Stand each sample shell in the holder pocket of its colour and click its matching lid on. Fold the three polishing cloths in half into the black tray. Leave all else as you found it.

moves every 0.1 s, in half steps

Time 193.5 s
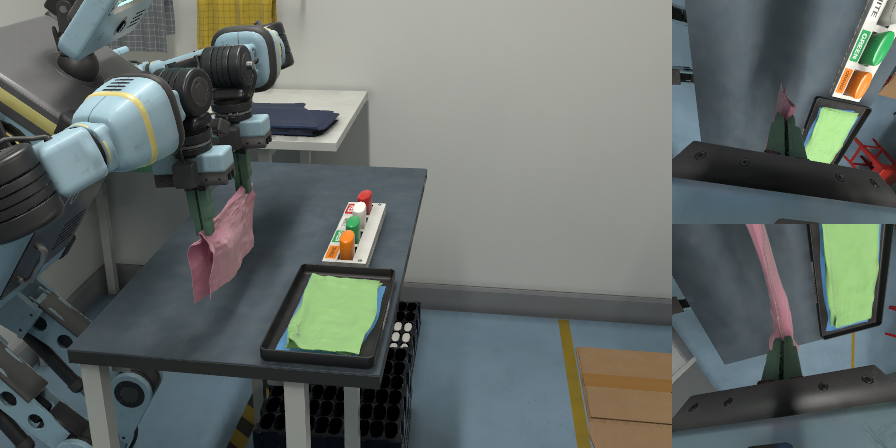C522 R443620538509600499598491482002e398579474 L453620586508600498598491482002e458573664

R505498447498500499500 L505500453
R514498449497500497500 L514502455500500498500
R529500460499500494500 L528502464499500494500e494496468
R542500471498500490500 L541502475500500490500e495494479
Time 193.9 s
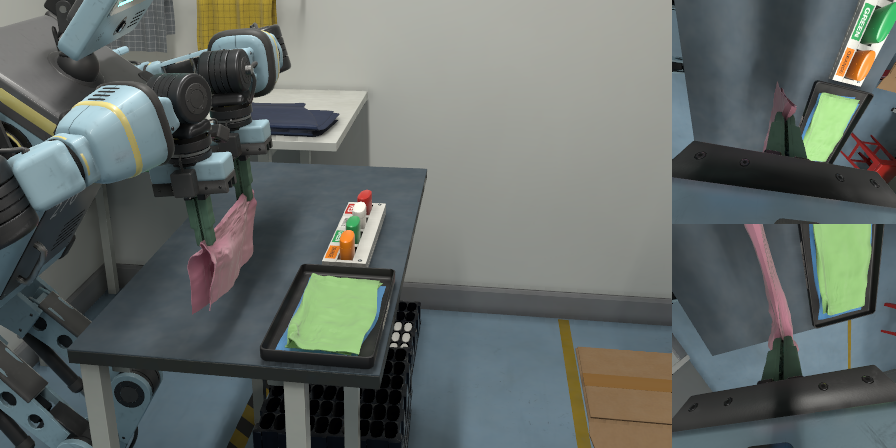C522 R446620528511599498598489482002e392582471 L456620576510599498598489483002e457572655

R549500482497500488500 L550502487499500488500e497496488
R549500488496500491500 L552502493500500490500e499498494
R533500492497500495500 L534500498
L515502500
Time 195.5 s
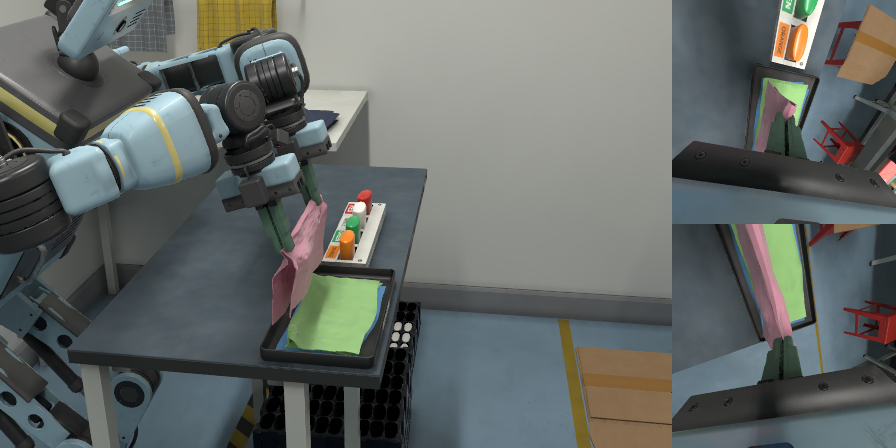C522 R476620521530595495594469483002e402583476 L486620570530595495594469483002e457574649

R555500488498502490500 L554502495500500490500
R553498489498500490500 L554502495500498490500
R553500489498500490500 L556502494500498490500
R555502488498500490500 L557502496500500490500
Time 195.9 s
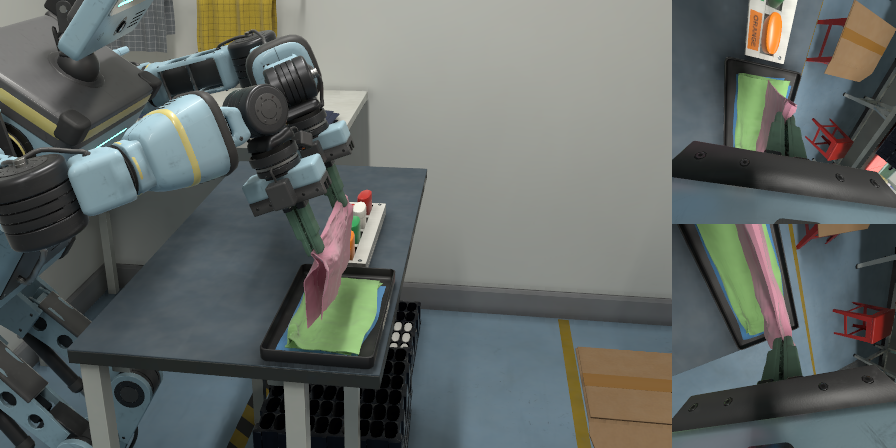C522 R487620519536593494592463483002e406583479 L497620568536593494592463484002e456574646

R555502488498502492500 L557506496500500492500
R553502489498502492500 L555506497500500492500
R553504489498500492500 L557506496500500492500
R553504489496500493500e521500519 L556506494500500492500
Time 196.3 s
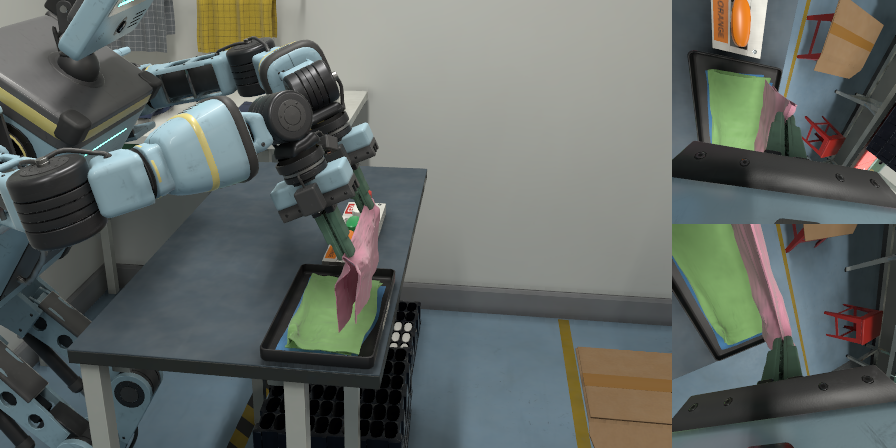C522 R498621517541591493590459484002e411585482 L508620566541591493590458484002e455577642

R553504489496502493500e522498521 L554508495500498492500
R549504490498502492500e519498520 L551506498500498492500
R543504489498500492500 L547506497500500494500
R535500491 L539502499500500494500
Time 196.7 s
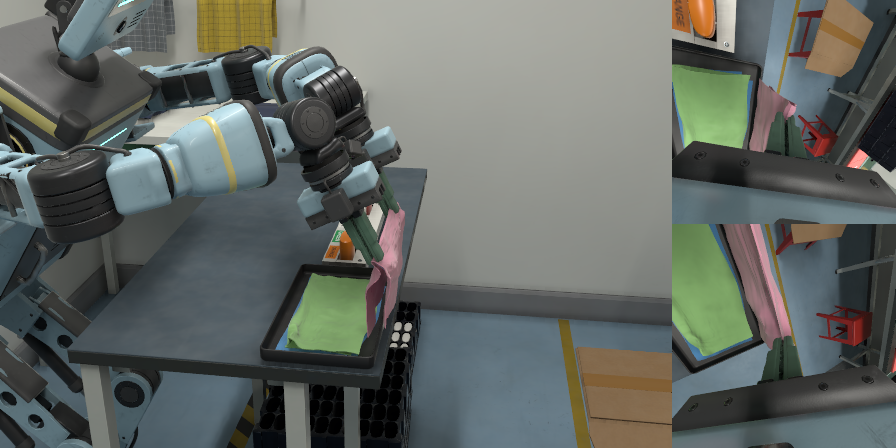C522 R508622516545589492588454484002e415584487 L518622564545589492588455484002e453580635

R525502492499502496500 L527502501
R514502497 L516502504
hold
L505502505
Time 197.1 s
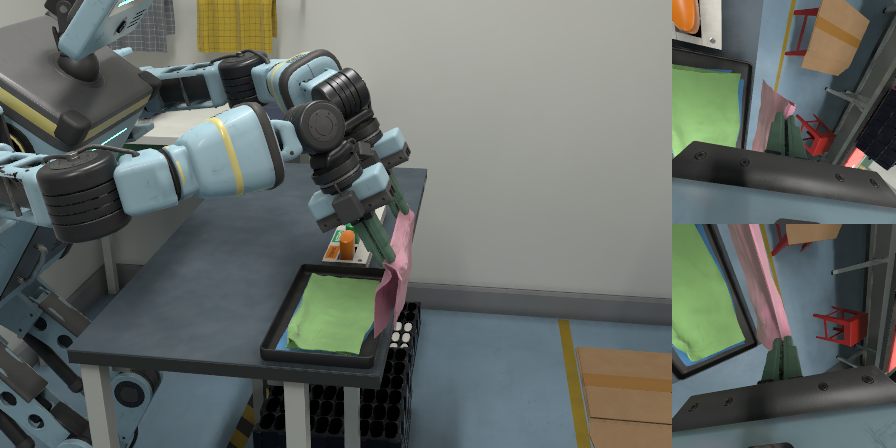C522 R511622515546588492587453484002e416585488 L521622564546588492587453484002e452581632

R501498498
hold
hold
hold
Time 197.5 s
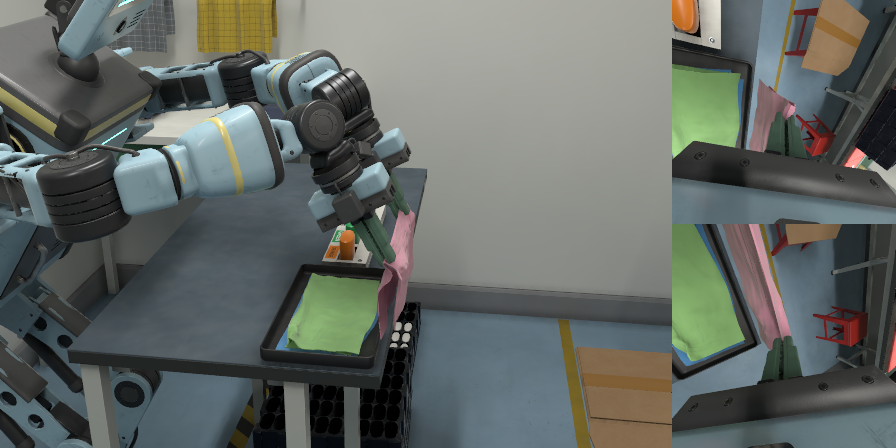C522 R511622515546588492587453484002e416585488 L521622564546588492587453484002e452581632

hold
hold
hold
hold
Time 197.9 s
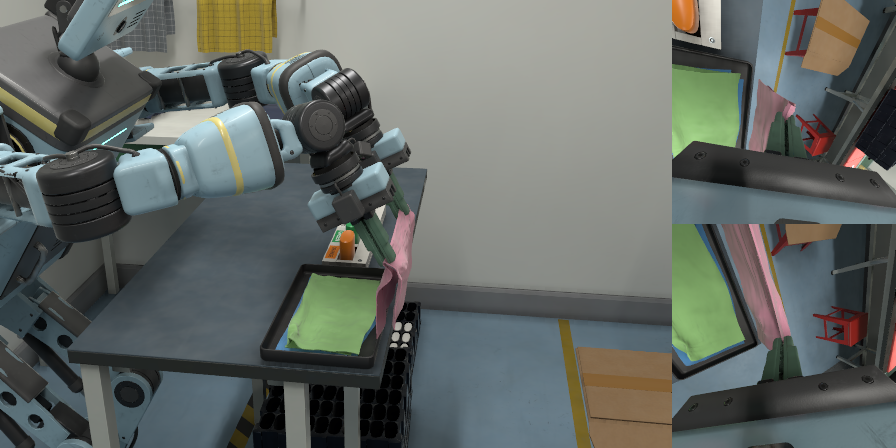C522 R511622515546588492587453484002e416585488 L521622564546588492587453484002e452581632

hold
hold
hold
hold
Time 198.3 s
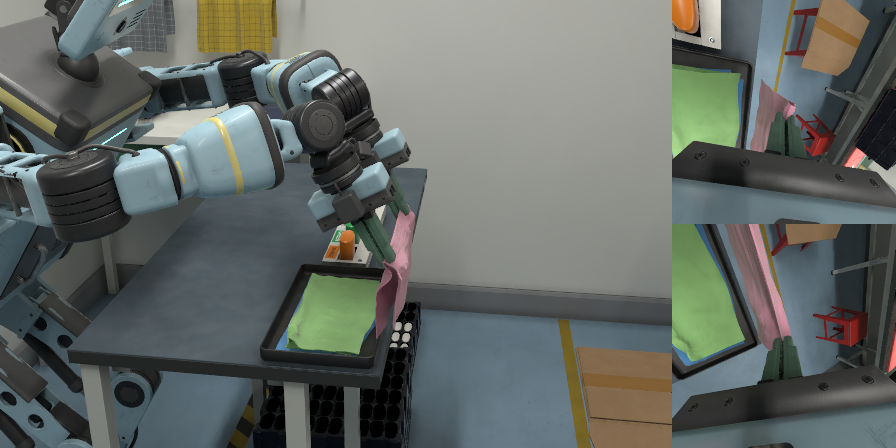C522 R511622515546588492587453484002e416585488 L521622564546588492587453484002e452581632

hold
hold
hold
hold
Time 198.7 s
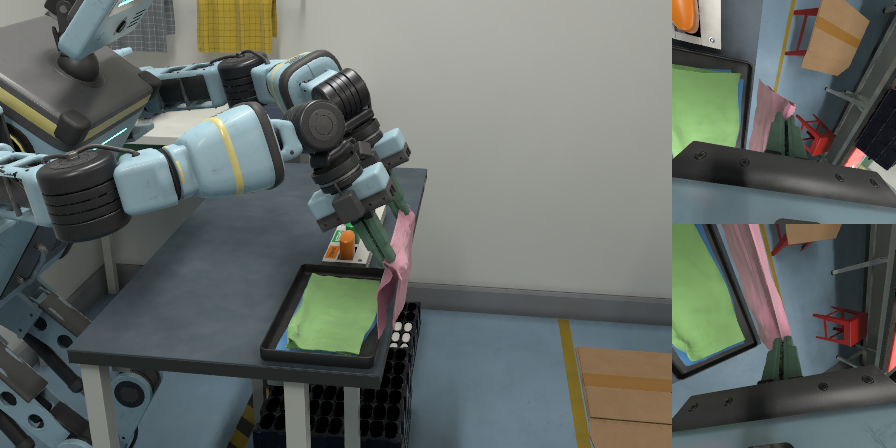C522 R511622515546588492587453484002e416585488 L521622564546588492587453484002e452581632

hold
R501506498 L503506505
R500512498 L503512505
R500520500498500499500 L503522505500500498500
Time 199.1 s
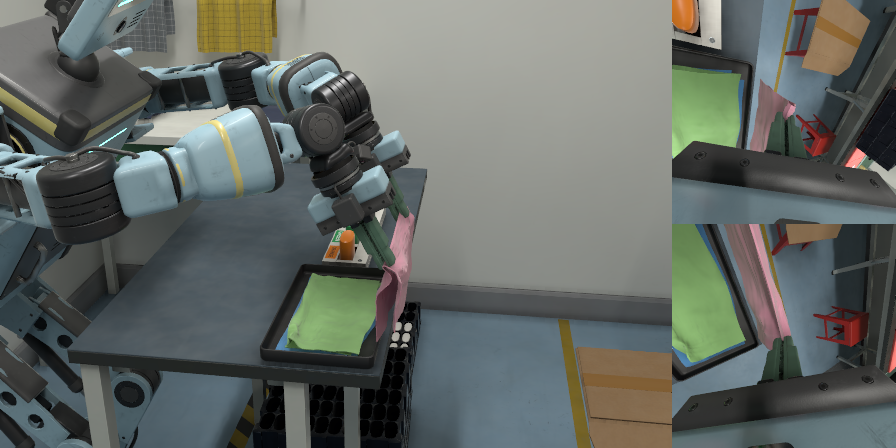C522 R511624515546588492587453484002e416585488 L521623564546588492587453484002e452582632

R500526500 L501528506
R498532500 L500532506501498498500e505504513
R494532501500500498500 L497534505501498498500e505506511
R488530501 L491532504
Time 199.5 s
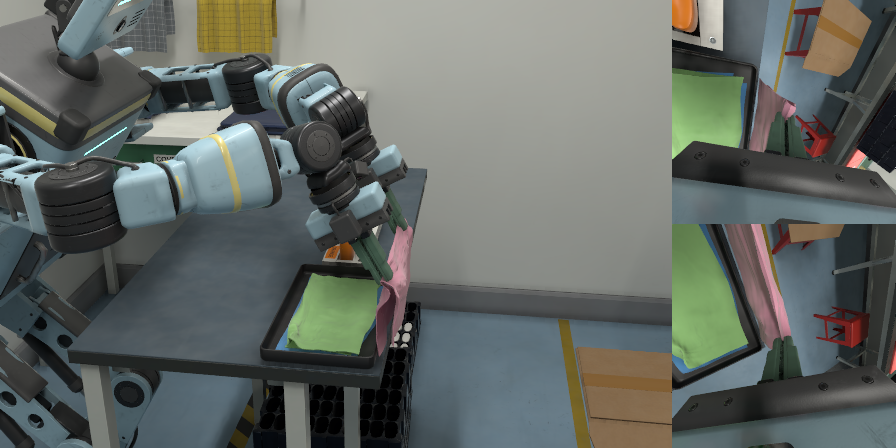C522 R510629515547588491586452485002e416588487 L520629564548588492586452485002e454583635

R482530502 L483532506
R476526504 L478526510500500500500
R473524507500502502500 L474524511500500502500
R472520505 L474522511
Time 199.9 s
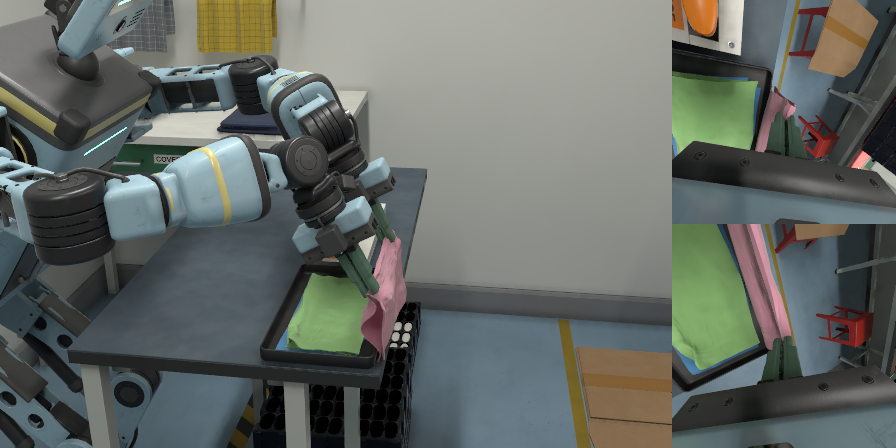C522 R505635516547588491586452485002e413590483 L515634565547588492587452485002e456585639

R472520505500500502500 L473522509502500501500
R472520505500500502500 L473522509502500501500
R472522505 L471524509500500502500
R470522505499500502500 L472524511501500504500
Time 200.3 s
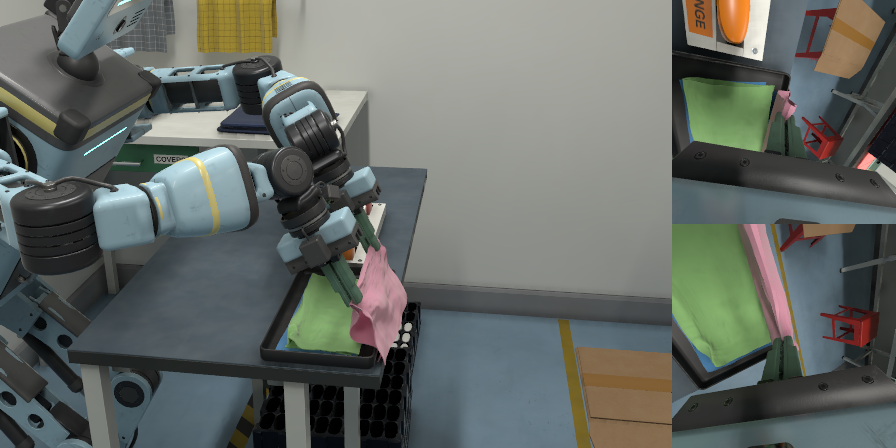C522 R499639517546588492587453484002e409592480 L509639566546588492587453485002e457586643

R470520505499500504500 L472522511
R470518505 L471520509e503496514
R470518505 L471520509502498501500
R470520503500502502500 L471520509
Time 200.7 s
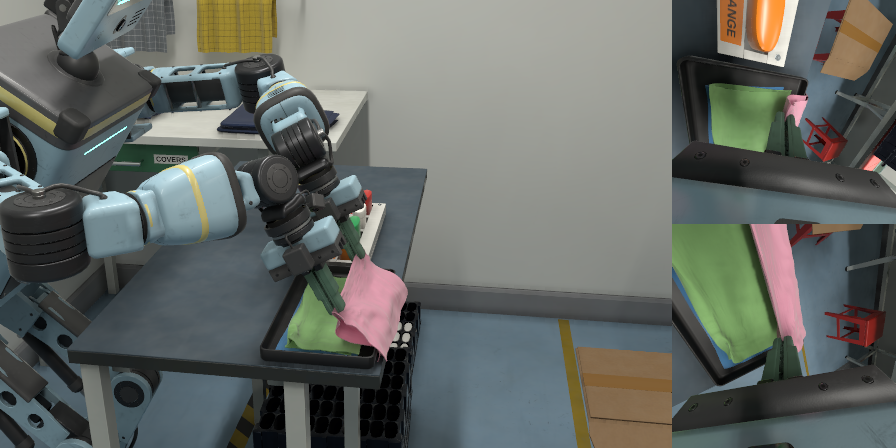C522 R492644519544589492588455485002e406593478 L502643567544589493588455485002e458586646

R470520505 L469522510500500502500
R470520505500500502500 L469520510500500502500
R470518505500500502500 L469520510501500504500
R470518503 L469520510
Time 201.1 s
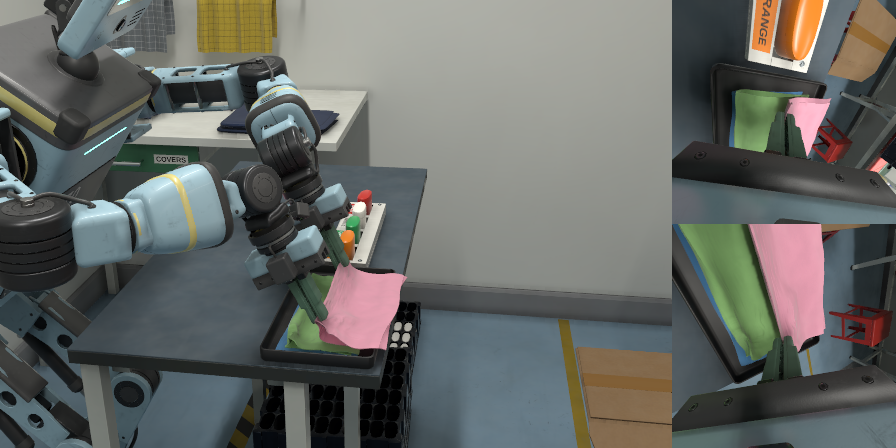C522 R486648520543590492589456484002e403595476 L495647568543590492589457485002e459587648

R470518503500500502500 L471518509
R468518506 L469518510502500501500
R468514506499502502500 L469516510
R470512505 L471514509e501496504
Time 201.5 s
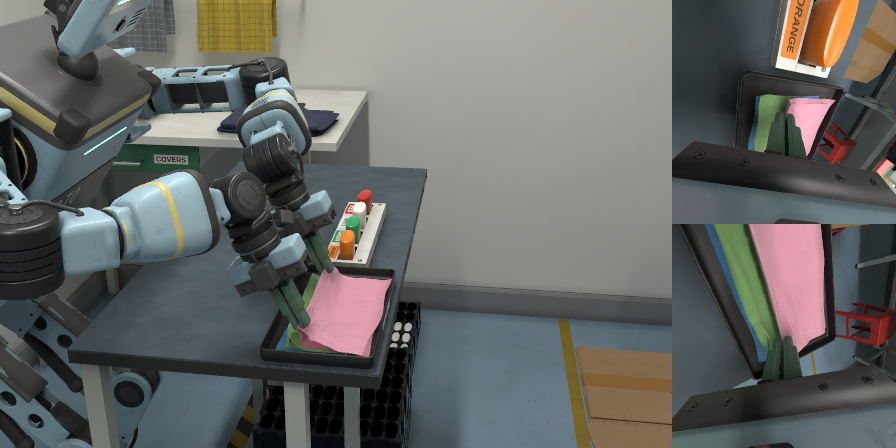C522 R480651521542590492589457484002e400597473 L490650569542590493589457484002e459588650

R474510504e490498494 L475512508
R480508503500500500500 L479508507
R486504501 L485506508
hold
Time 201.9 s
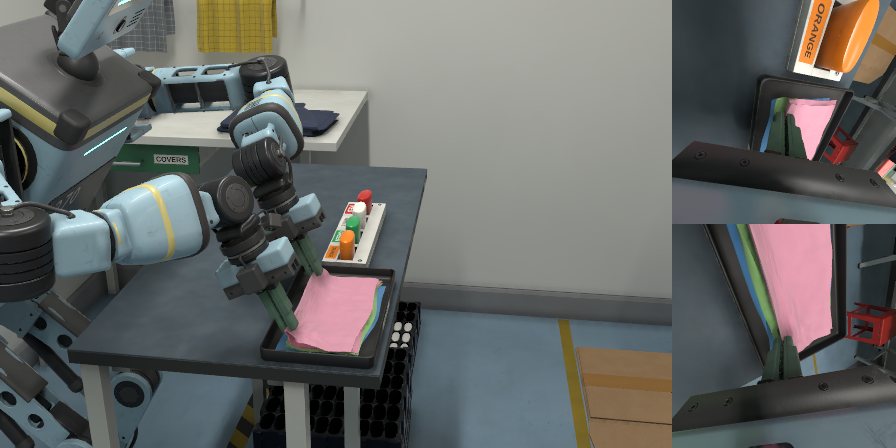C522 R475652522542591492589458484002e398597472 L485652570542590493589457484002e460587650

hold
hold
R498500500 L499502502
R497498503500502500516 L496500501500498500516
L496500501
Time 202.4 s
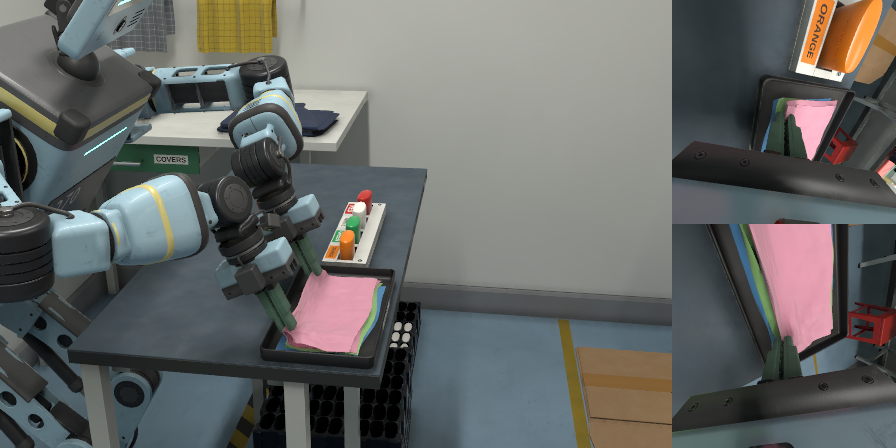C522 R474653522542591492589458484002e397597472 L484652570542591493589458484003e460587650

hold
hold
hold
R499494502 L496496501
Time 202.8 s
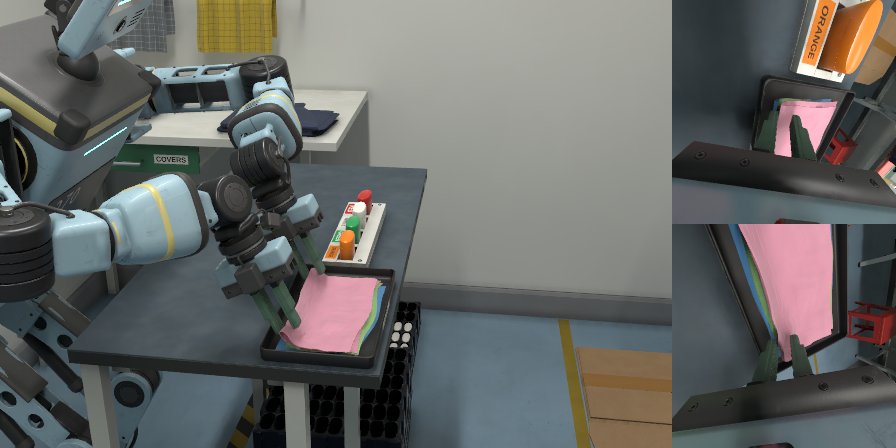C522 R474652522541591492589458484018e397597472 L484652570542591493589457485018e460587650

R495488503 L494488501
R490480502 L492478502
R490472500 L490472502
R490464500 L488466501
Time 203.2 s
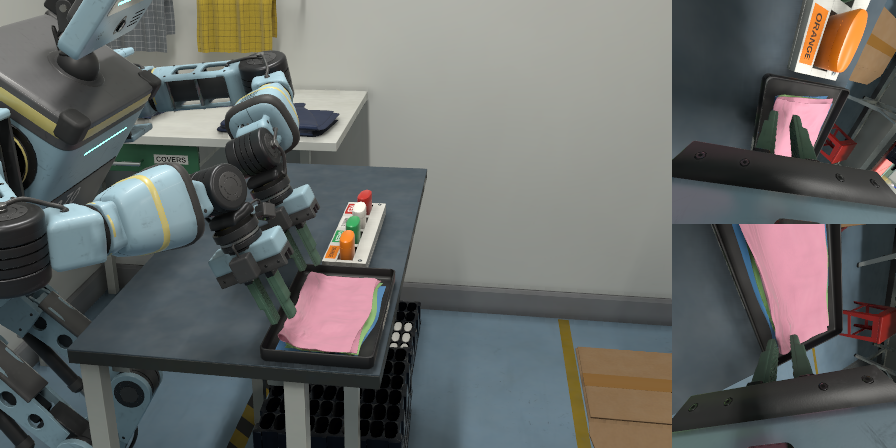C522 R472647522542591492589458484018e396595471 L482647571542591493589458485018e459585651

R490460502 L490460500
R492458502 L494458500
R494462501 L496462501
R498476500 L498476500
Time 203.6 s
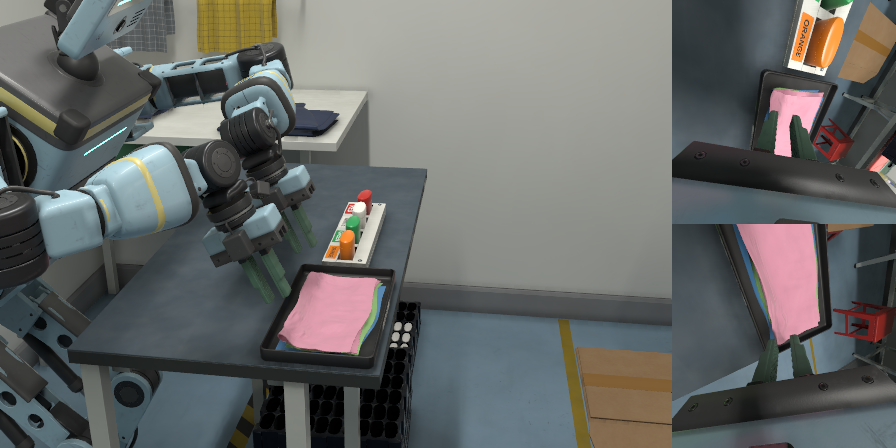C522 R471639523542591492589458484018e395592471 L481639571542590493589457485018e459581652

hold
R500500500
L500500500
R498500500500500500505 L500500502
R494496501500500502500 L505498513501500504500
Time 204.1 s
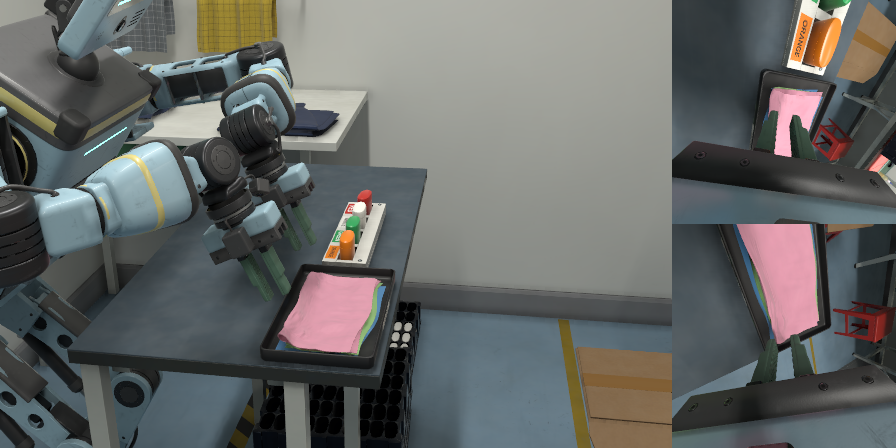C522 R471639523542591492589458484023e395592471 L481638571542591493589458485018e459580652

R490490500501500506510 L511498526502502508505e503494520
R484482502502500510500 L516496541502502510500
R478478503503500512512 L521492552503500514507
R472474503503498514500e496480499 L527490565504500516500
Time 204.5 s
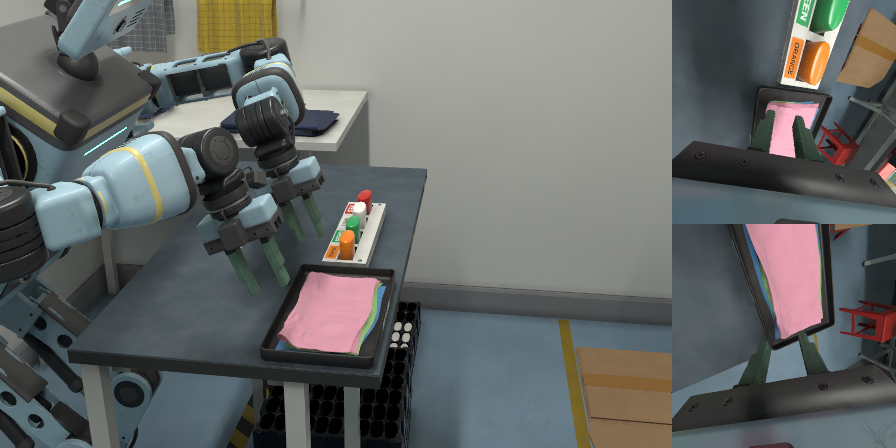C522 R467635523536593493592463483045e395590471 L484637579535594494592465483026e460580659

R470472503504498516512 L530490571502500518504
R470470503502500516500 L529492575503500520500
R468470504502500516513 L531492575505500519504
R468474502504500517500e498492500 L531494573504502517500e498500550
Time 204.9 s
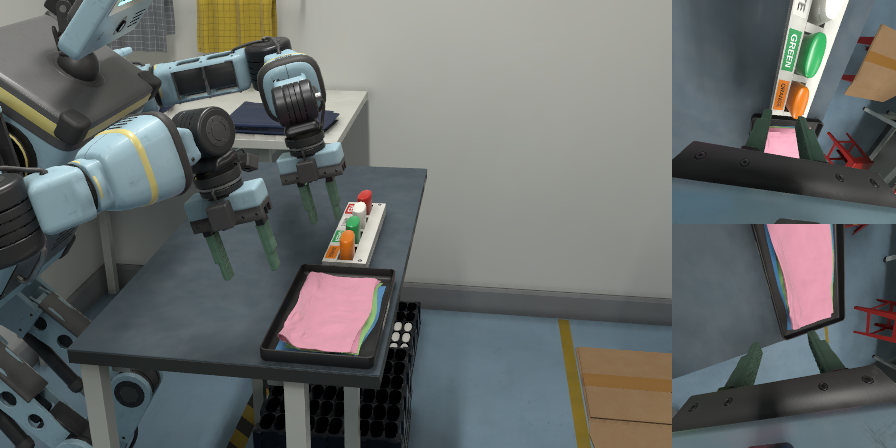C522 R461629524525597496595474483070e394586471 L490635595522598496596478483034e461581672

R468476502504500516512e496488501 L531498573504500516504e498502550
R470482503502500516500e501486504 L531504573503500514500e498506548
R470482503502500516513e500488502 L531508575503500514504e492510543
R470482503504500516500 L533508574503500512500e496508542
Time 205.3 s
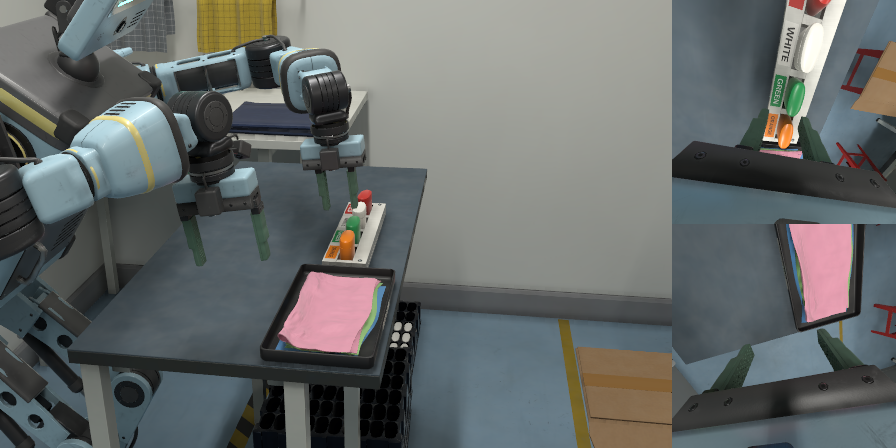C522 R454625524514599498598486483095e394584471 L497636610511599498598489482042e460582683

R470484503504500516510 L532508572503500512500
R472486503501500514500 L529508567503500512500
R476488502501500512505 L525508560502500510504
R480490501502500510500 L520506547502500508500
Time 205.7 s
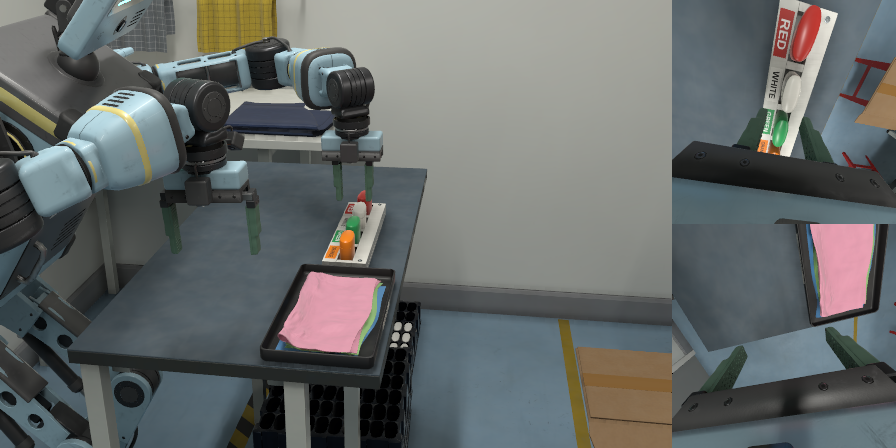C522 R448621525504600500598496483110e394582471 L503638625502600500598498481046e458585690

R486494501502500508500 L515504533501498506500
R494496500 L506502515
R498500500
L500500500
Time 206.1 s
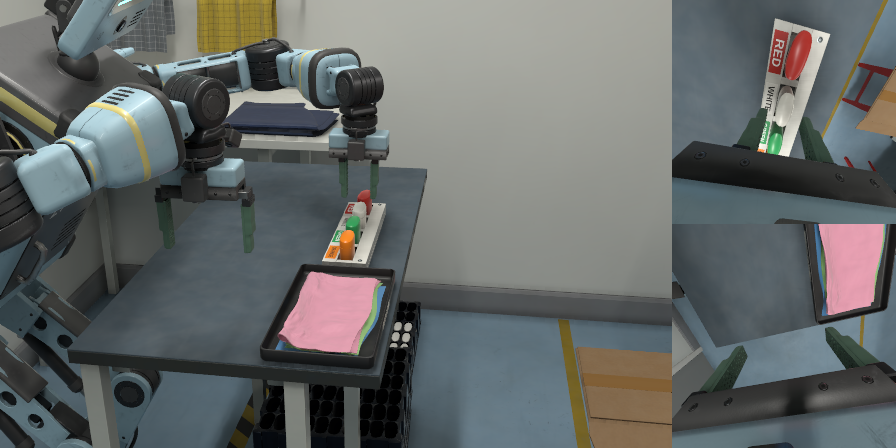C522 R446620525500600500598500482110e394582471 L505638629500600500598500482046e458586691

hold
R500500500
L500508500
L500518500
L500530502
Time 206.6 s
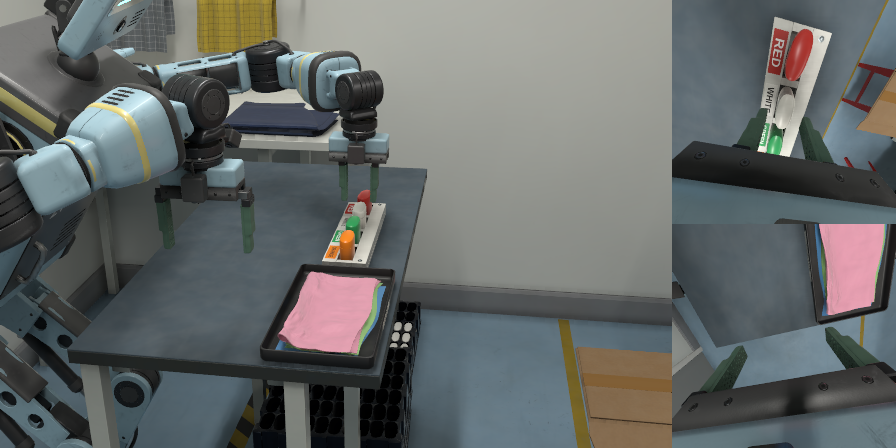C522 R446620525500600500598500483110e394582471 L505640629500600501598500482046e458587691

L500536502e500508502
L500532502e502508500
L500520500
L500512500
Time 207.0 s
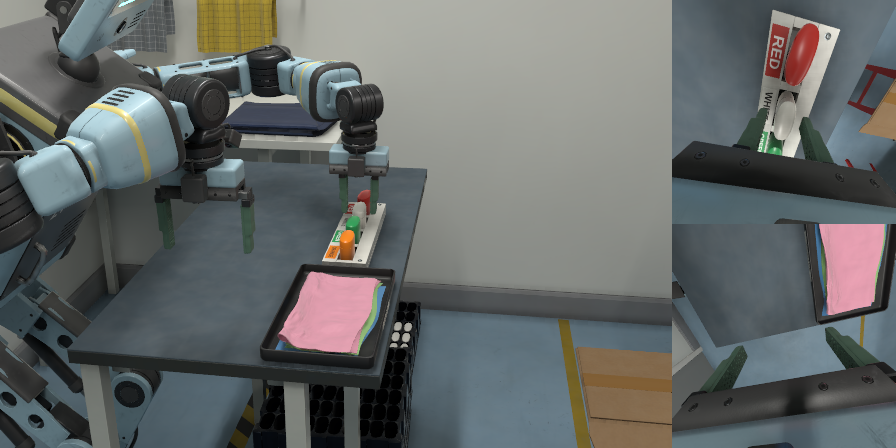C522 R446620525500600500598500483110e394582471 L505646630500600501598500482046e458589692

hold
hold
L500500500500500500460
L500500500500500500460
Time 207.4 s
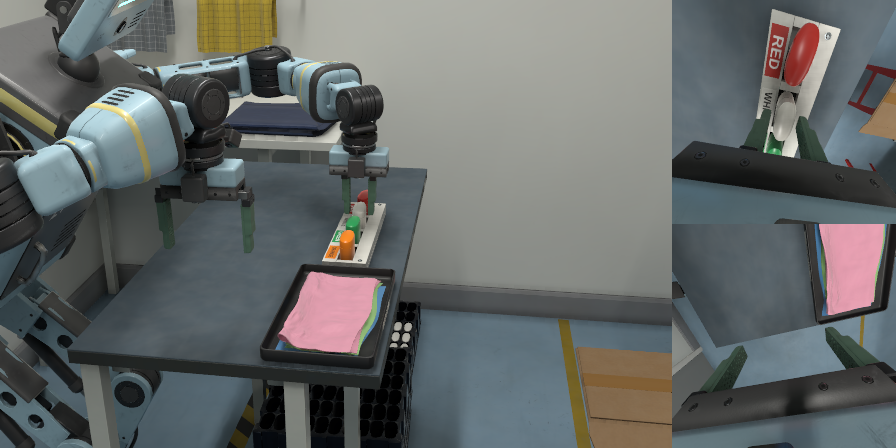C522 R446620525500600500598500483110e394582471 L505647630500600501598500482029e458589692

L500500500500500500464
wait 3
L500502500
L500508500
L500514500
L500520500
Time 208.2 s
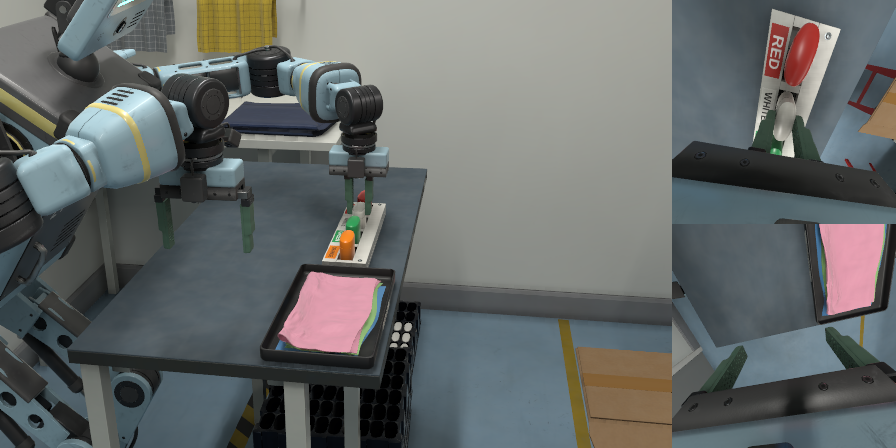C522 R446620525500600500598500483110e394582471 L505647630500600500598500482024e458589692

L500526500
L500532500
L500538500
L500542500
